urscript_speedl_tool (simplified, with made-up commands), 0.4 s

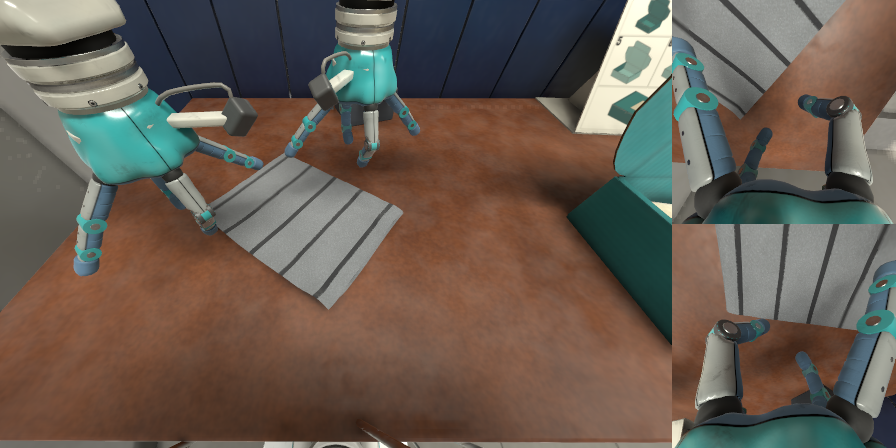R 29 194 298, 0 100 0, -29 0 96, 45, tips 0 -29 123, 96 0 108, 0 29 123, -96 0 109. L -165 195 169, -1 100 0, 78 0 -62, 45, tips 0 29 123, 96 0 109, 0 -29 123, -96 0 108. Base. Head 0 52. Camera 286, 0 79 62, 100 0 0

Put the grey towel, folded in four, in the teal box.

right: speedl(in_tool([0.021, 0.058, 0.015, -0.02, 0.00, -0.61]), a=5)
right: rq_move(162)
right: set_thumb([0.000, 0.000, 0.000])
right: set_index([0.000, 0.000, 0.000])
right: set_middle([0.000, 0.000, 0.000])
right: set_ring([0.000, 0.000, 0.000])
left: speedl(in_tool([0.053, 0.061, 0.015, 0.00, -0.01, 0.35]), a=5)
left: rq_move(162)
left: set_thumb([0.000, 0.000, 0.000])
left: set_index([0.000, 0.000, 0.000])
left: set_middle([0.000, 0.000, 0.000])
left: set_ring([0.000, 0.000, 0.000])
set_base([0.000, 0.000, 0.000])
set_head([0.00, 0.00])
